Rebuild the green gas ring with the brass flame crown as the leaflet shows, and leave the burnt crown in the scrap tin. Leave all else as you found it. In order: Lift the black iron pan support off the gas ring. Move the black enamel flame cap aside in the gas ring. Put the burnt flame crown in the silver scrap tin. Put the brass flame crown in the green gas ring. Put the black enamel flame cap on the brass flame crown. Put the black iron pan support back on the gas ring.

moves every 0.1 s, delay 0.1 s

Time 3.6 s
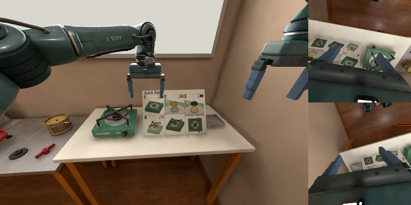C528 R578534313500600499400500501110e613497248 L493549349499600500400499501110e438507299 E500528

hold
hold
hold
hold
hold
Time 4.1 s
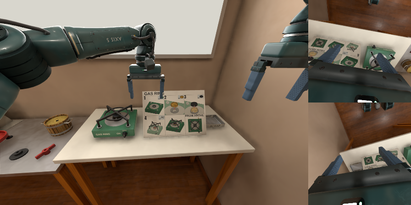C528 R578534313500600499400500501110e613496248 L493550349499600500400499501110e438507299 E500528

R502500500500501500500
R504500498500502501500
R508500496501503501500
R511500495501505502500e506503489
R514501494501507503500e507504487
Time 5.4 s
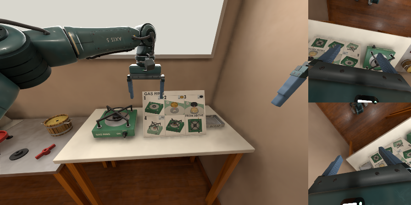C528 R594539304485599505405484528110e624508233 L493550349499600500400499501110e438507299 E500528

R507519490499508511500e514531488
R502521492498507512500e513534492
R496522495498505512500e512535497
R491523497498503512500e510535502
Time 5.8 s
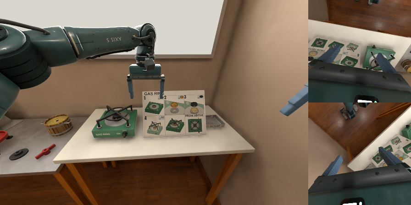C528 R597546299469595507414469540110e630522227 L493550349499600500400499501110e438507299 E500528

R485522499497501511500e509537507
R479521501496499510500e507536515
R476521505496498509500e506534521
R474523511496497507500
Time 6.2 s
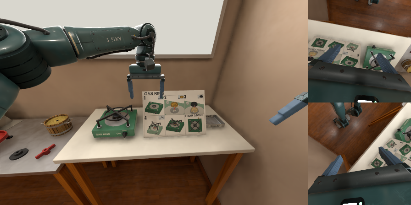C528 R591556299454589504421457543110e634537230 L493549349499600500400499501110e438507299 E500528

R472522516497495506500e500529532 Le500500500
R469521518498494504500e497523535
R464516519500492502500e495517537
R461516517499491499500e491512542
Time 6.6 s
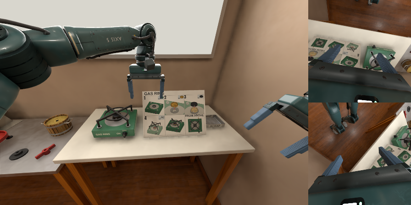C528 R579565305446584497422452541110e634550243 L493550349499600500400499501110e438507299 E500528

R461512515500491497500e489504541
R461510513501491496500e488497538
R463508511502491494500e486492537
R465507510502491492500e485487536
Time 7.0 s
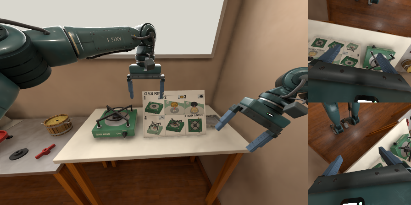C528 R563570311450586490416455530110e630552260 L493549349499600500400499501110e438507299 E500528

R468507509503491491500e483483533 Le500500501
R472507508504492490500e483479528
R477506506504493489500e483479525
R481505506505494489500e482477522
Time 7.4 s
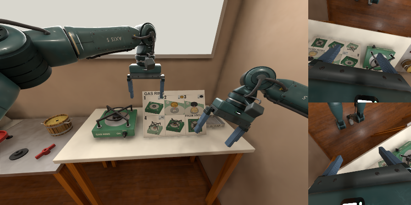C528 R549574315463592488408466517110e623545274 L493549349499600500400499501110e438507299 E500528

R484505506505494489500e483475518
R488504505505495489500e485477514
R491503505505496490500e485477511
R494503505505497490500e486478509
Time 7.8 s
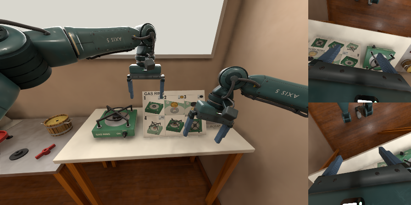C528 R542576318480598491402481507110e616535283 L493550349499600500400499501110e438507299 E500528

R497502505504498491500e487480507
R498501504504499492500e489483505
R500501504503499493500e491486503
R500501503503499495500e493489502
